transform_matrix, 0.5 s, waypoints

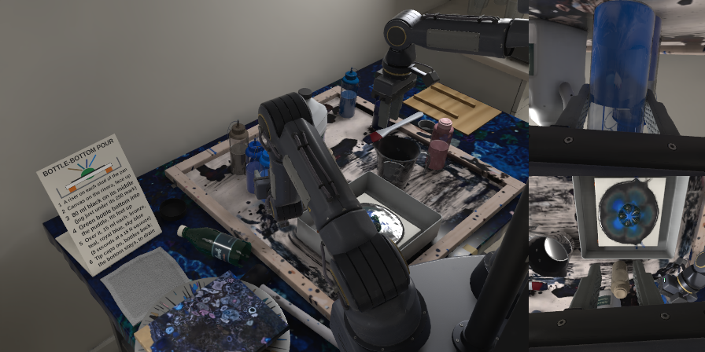R 467 -27 1149, 0 0 -100, -51 86 0, 36. L 648 216 889, 95 -7 -31, 7 100 0, 56. Base. Camera -463 538 1854, 74 -20 -64, -27 -96 0
right matrix: -0.863 -0.505 0.001 0.467 -0.505 0.863 -0.003 -0.027 0.000 -0.003 -1.000 1.149; gripper: 0.036
left matrix: -0.306 0.069 0.950 0.648 0.023 0.998 -0.065 0.216 -0.952 0.002 -0.307 0.889; gripper: 0.056
base: 0.000 0.000 0.000

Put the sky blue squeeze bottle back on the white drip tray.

right matrix: -0.863 -0.505 0.001 0.466 -0.505 0.863 -0.002 -0.027 0.000 -0.003 -1.000 1.150
left matrix: -0.307 0.069 0.949 0.647 0.023 0.998 -0.065 0.215 -0.951 0.002 -0.308 0.870; gripper: 0.050
